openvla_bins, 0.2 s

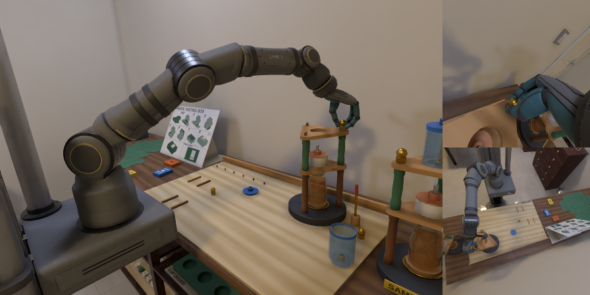R 347 -68 776, 15 85 51, 96 0 -29, 9, tips 13 28 104, 18 48 105, 3 49 105. Base. Camera 492, -8 -95 -30

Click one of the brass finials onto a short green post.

128 130 129 128 128 128 0 128 131 126 127 125 126 128 127 128 128 128 128
